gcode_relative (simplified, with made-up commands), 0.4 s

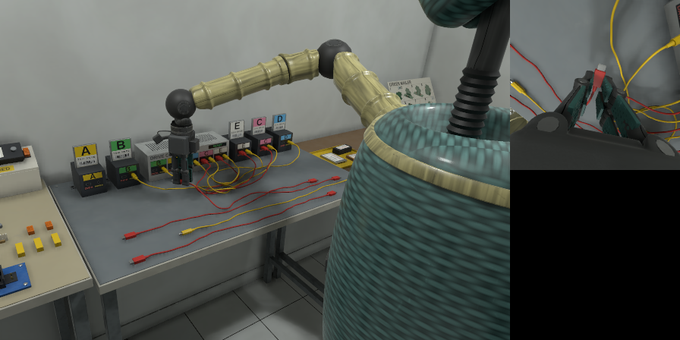R 729 -304 80, 0 0 -100, 21 -98 0, 16. Base. Camera 113 577 598, 36 -84 -41, -91 -42 6

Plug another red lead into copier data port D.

G91 G1 X10.5 Y-51.5 Z4.1 A0.0 B0.1 C-17.0 S0.0
